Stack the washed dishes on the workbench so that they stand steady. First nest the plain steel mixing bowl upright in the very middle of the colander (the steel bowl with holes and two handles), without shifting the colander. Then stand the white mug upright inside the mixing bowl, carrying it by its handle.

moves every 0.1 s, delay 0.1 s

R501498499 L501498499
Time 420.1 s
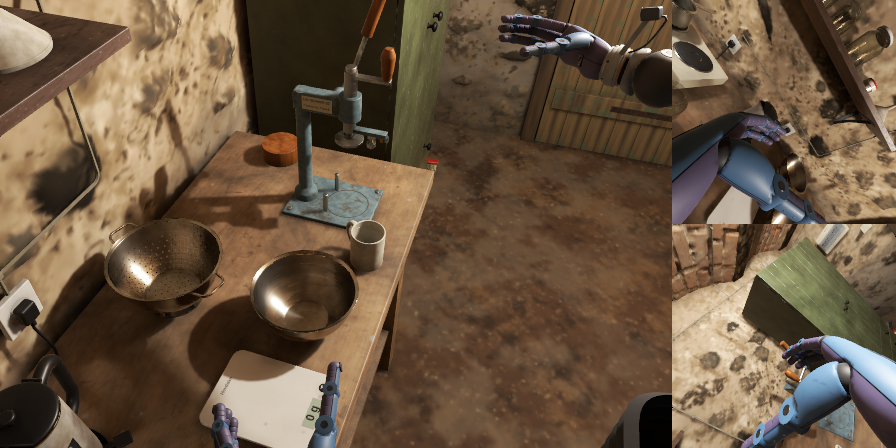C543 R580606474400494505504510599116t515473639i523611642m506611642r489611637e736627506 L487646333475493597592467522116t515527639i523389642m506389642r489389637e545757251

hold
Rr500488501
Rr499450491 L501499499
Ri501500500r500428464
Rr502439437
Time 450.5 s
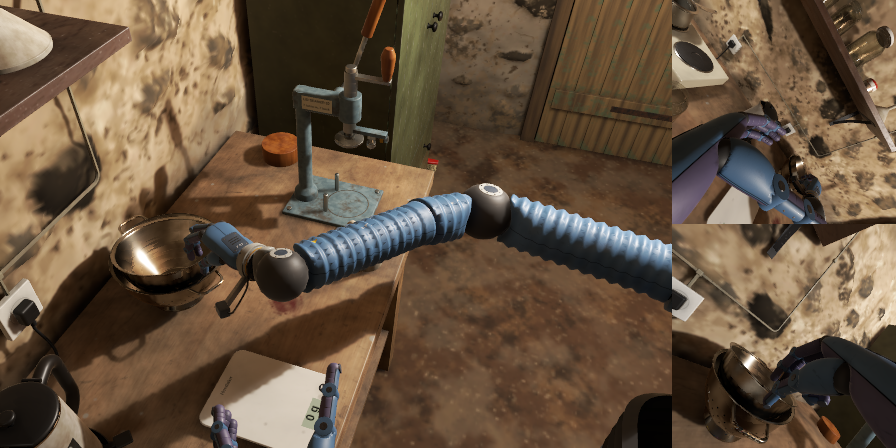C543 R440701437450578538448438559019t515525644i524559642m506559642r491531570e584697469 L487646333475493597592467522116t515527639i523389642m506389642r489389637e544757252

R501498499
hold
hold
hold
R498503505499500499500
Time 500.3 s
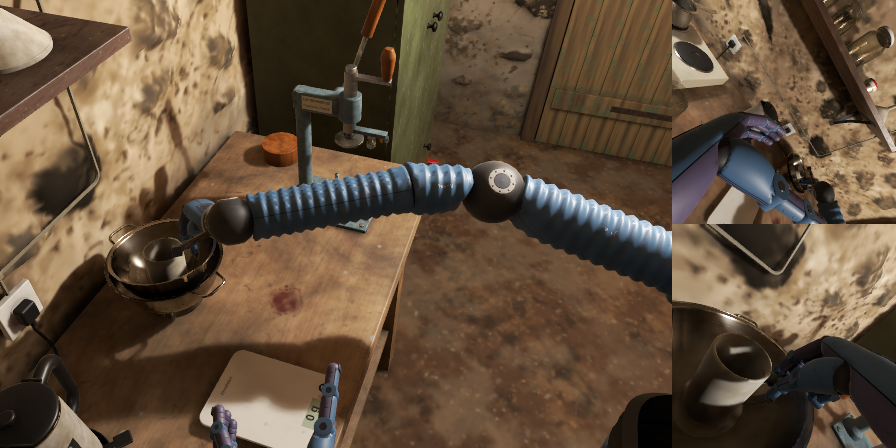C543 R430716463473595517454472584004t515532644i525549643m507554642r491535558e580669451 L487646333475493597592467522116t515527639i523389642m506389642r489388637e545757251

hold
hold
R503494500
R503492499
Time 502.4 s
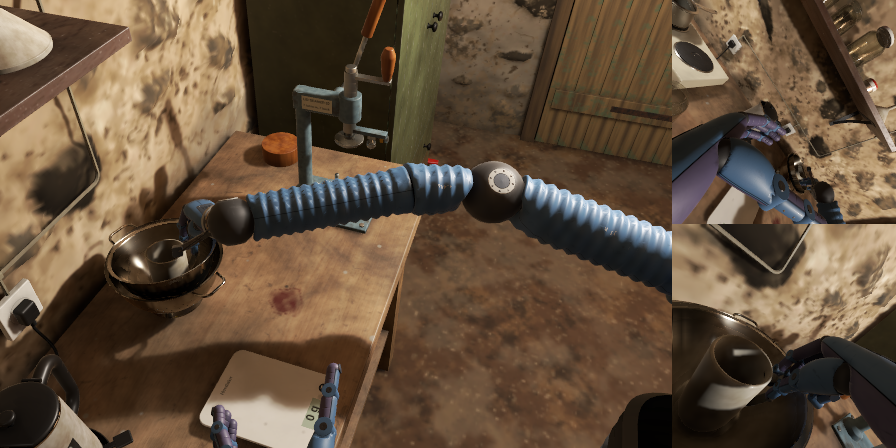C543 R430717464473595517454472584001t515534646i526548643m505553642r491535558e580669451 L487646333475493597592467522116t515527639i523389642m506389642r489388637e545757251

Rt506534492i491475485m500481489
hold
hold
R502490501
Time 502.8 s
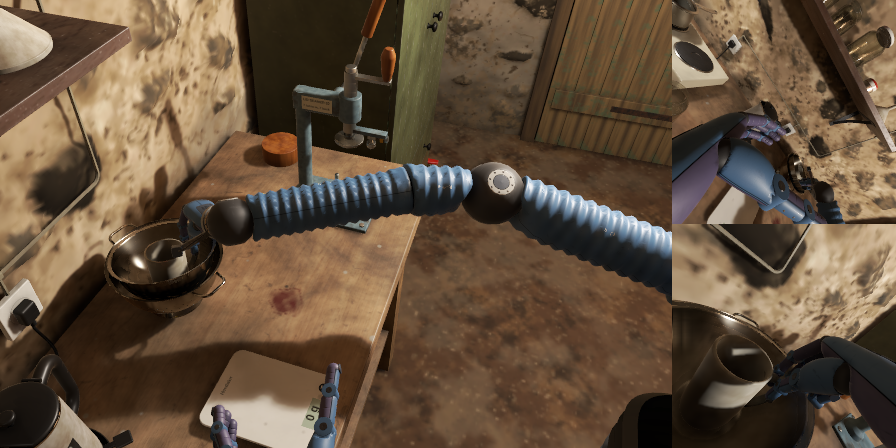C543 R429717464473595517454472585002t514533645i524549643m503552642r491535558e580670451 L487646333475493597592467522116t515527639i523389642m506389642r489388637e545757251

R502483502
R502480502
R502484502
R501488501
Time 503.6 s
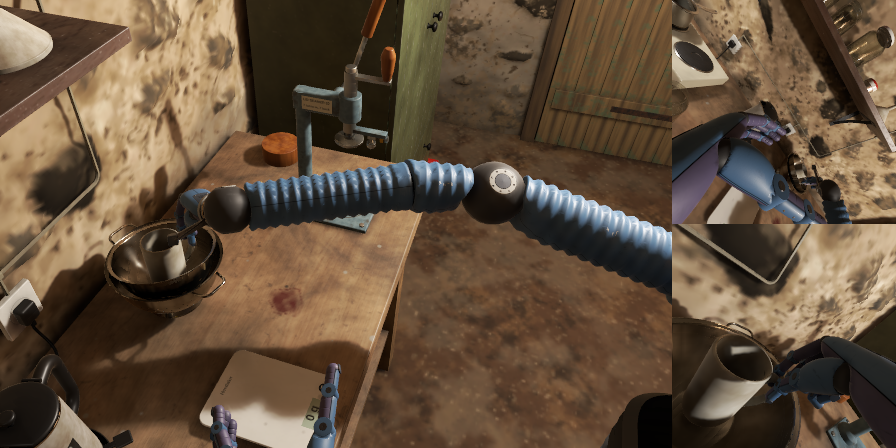C543 R429710464473595517454472584003t514532645i524549643m502552642r491535558e579668449 L487646333475493597592467522116t515527639i523389642m506389642r489388637e545757251

hold
R503497501
R503497501
hold
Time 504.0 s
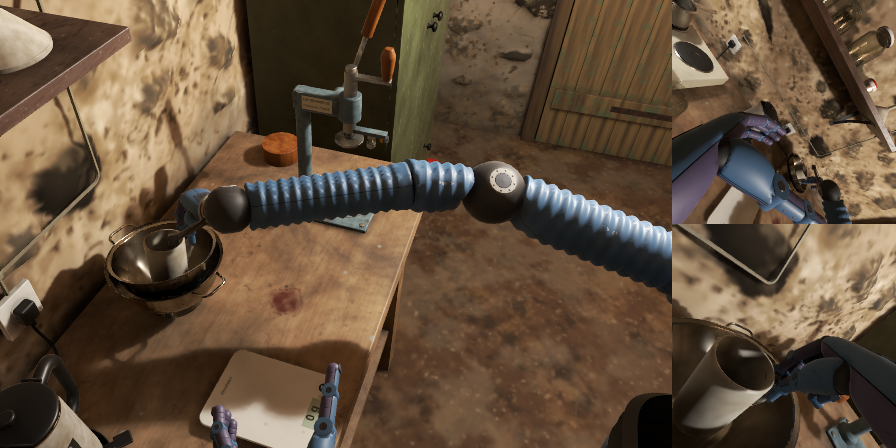C543 R429710465473595517454472584003t513534645i525548643m507554643r491535558e580668450 L487646333475493597592467522116t515527639i523389642m506389642r489388637e545757251

hold
R503494500499500499500t507533493i493477487m498483490
R504492500499500498500t507531494i493478488m498484491
R504491500499500498500t508529495m499482490
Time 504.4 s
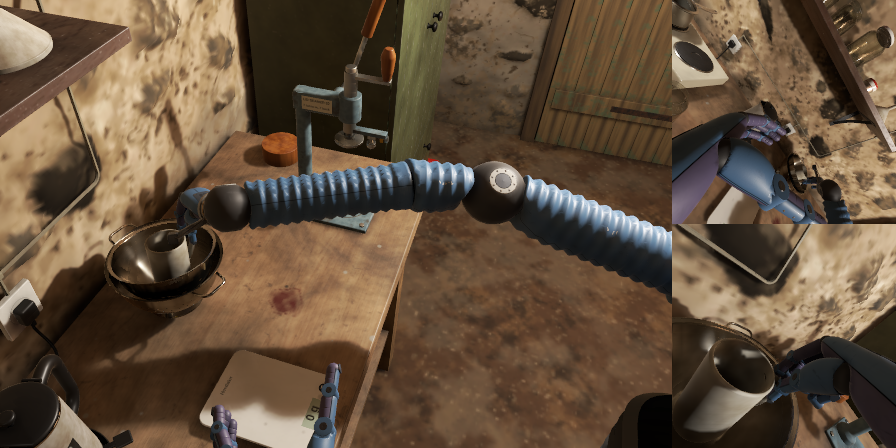C543 R429709464474595516454473584003t512533645i524549643m506554643r491535558e579668449 L487646333475493597592467522116t515527639i523389642m506389642r489388637e545757251

R504491501499500498500
R504492500499500498500t508528495i492477486
R503494500i492477487m499484491
R502496500499500500500t506528495
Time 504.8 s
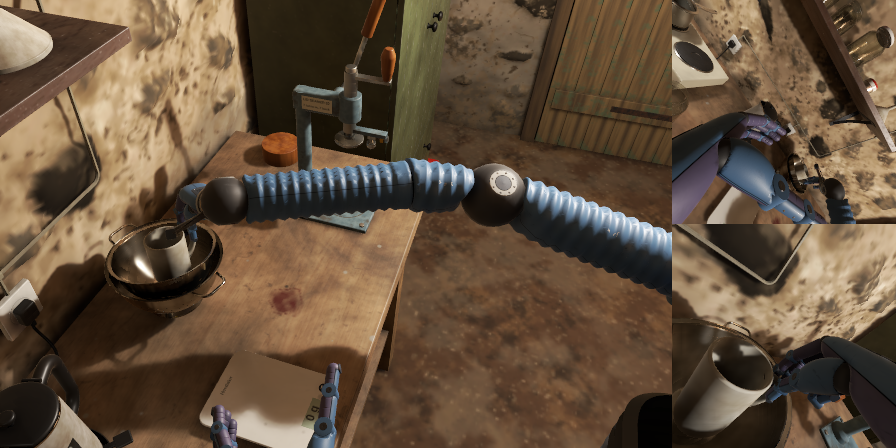C543 R430707465478596516453475585003t514533645i526548643m507554643r491535558e579667447 L487646333475493597592467522116t515527639i523389642m506389642r489388637e545757251

hold
R503497500
hold
R503495501t507527495
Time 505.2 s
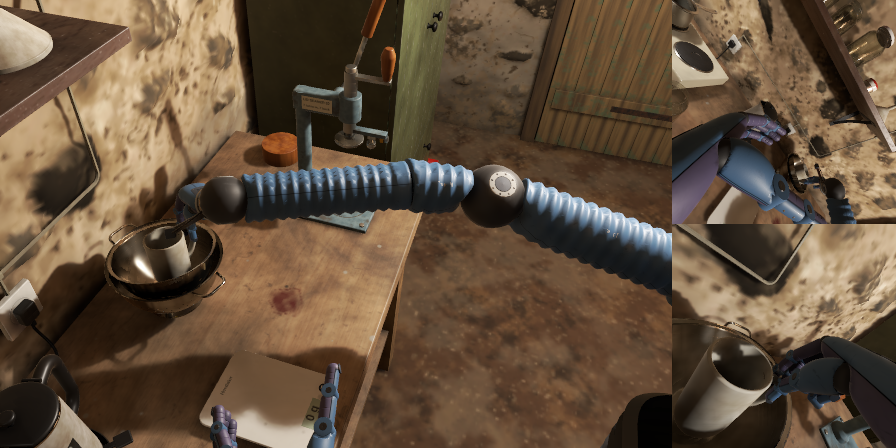C543 R430707464478596516453476585004t514532645i526548643m507554643r491535558e578668447 L487646333475493597592467522116t515527639i523389642m506389642r489388637e545757251

R504486501499500500500e495501486
R505475501499500499500e495498482
R507461502499500499500e493496480
R512451504499501498500e496491480
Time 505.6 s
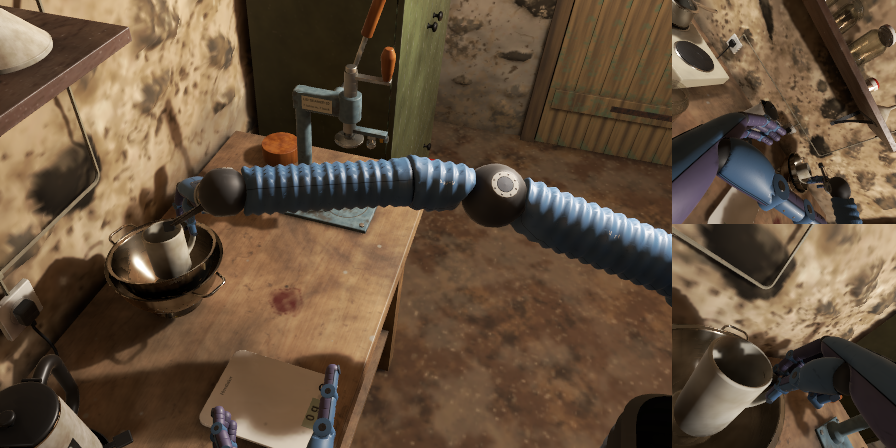C543 R430701465480597515452477585004t514532644i526548643m506554642r491535558e578666445 L487647333475493597592467522116t515527639i523389642m506389642r489388637e544758252

R524457509499504498500e504485498
R535466513499507497500e513479517
R545479520498510497500e521477533
R550490520498512498500e525479539
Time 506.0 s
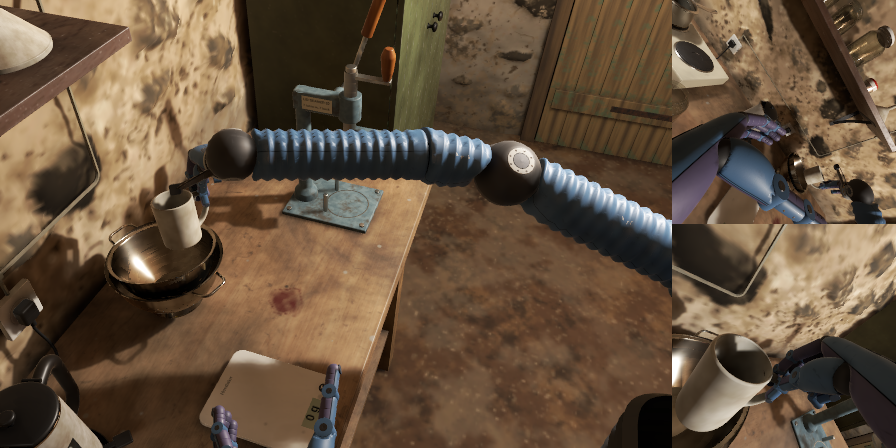C543 R441685469484598516458479588004t515532644i526548643m506553642r491535558e583656448 L487646333475493597592467522116t515527639i523389642m506389642r489388637e545757252

R553498521498513498500e525484539 L502498501
R553499520498513498500e525486535
R552503520498513498500e524489532
R551508520498512498500
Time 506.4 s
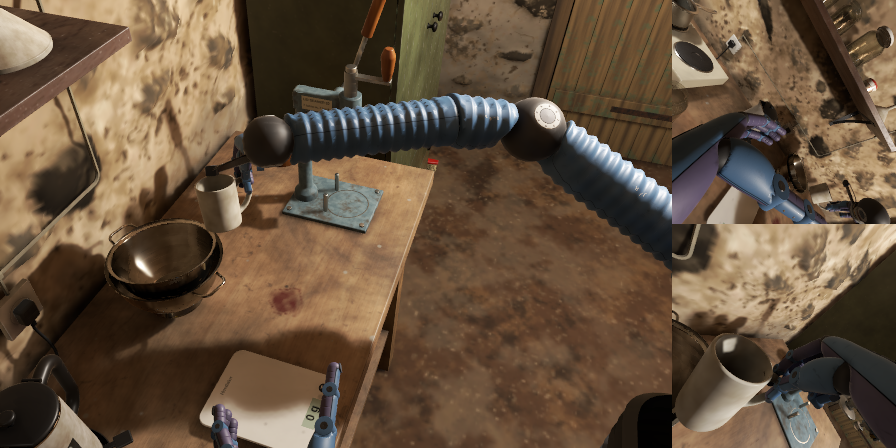C543 R463685477489598517475481595003t515532644i526548643m506553642r491535558e597645467 L487646333475493597592467522116t515527639i523389642m506389642r489388637e545757251

R548517519498510498500
R545526518499508498500
R540535516499506498500e518510529
R535540514499504499500e516511526 L501498500
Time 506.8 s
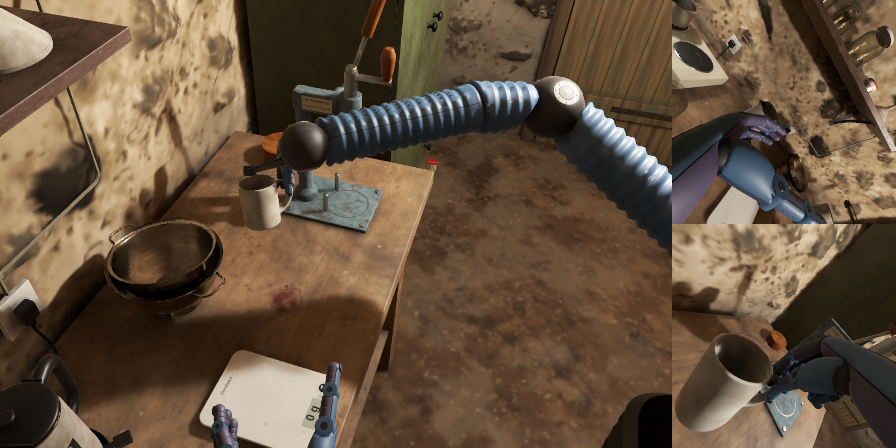C543 R482694484494598517487483598003t515532644i526548643m506553642r491535558e609643482 L487646333475493597592467522116t515527639i523389642m506389642r489388637e545757251

R533543512499503499500i492476486m499486492
R532542512499503500500
R529539512499502500500t506528497i493478488e512516521
R526533510499502500500
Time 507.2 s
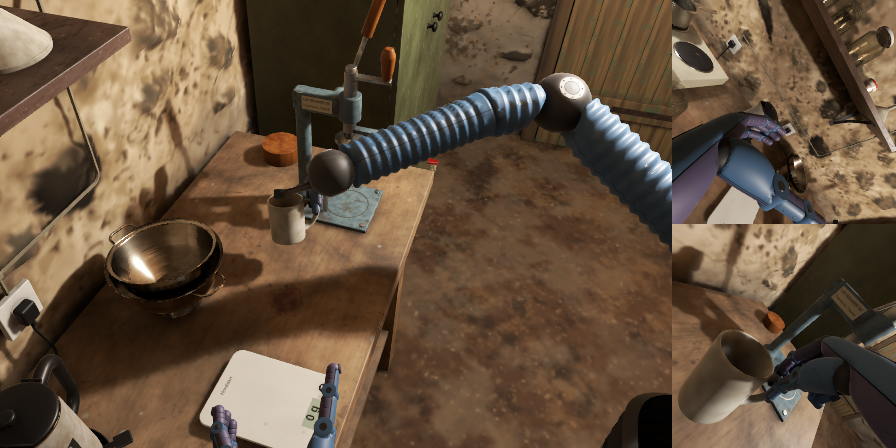C543 R496712489495599517491483598004t516532644i523549643m506552642r491535558e618647494 L487646333475493597592467522116t515527639i523389642m506389642r489388637e545757251

R519523507
R513514505t501528495i494476487m500488494
R507506502
R504502501t497528494i494477487m500490494
